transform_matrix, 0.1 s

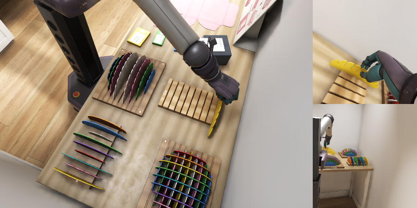R 794 -17 105, 13 4 -99, 97 22 14, 9, tips 15 35 125, 24 59 125, 6 59 125, -10 41 66, -21 39 59. Base. Camera 778 -460 754, -23 38 -90, 82 57 3
matrix: -0.222 0.966 0.130 0.794 0.975 0.218 0.040 -0.017 0.010 0.136 -0.991 0.105; gripper: 0.009; thumb: 0.015 0.035 0.125; index: 0.024 0.059 0.125; middle: 0.006 0.059 0.125; ring: -0.010 0.041 0.066; little: -0.021 0.039 0.059
base: 0.000 0.000 0.000

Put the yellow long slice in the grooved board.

matrix: -0.221 0.966 0.130 0.794 0.975 0.218 0.040 -0.017 0.010 0.136 -0.991 0.106; thumb: 0.014 0.036 0.124; middle: 0.006 0.058 0.125
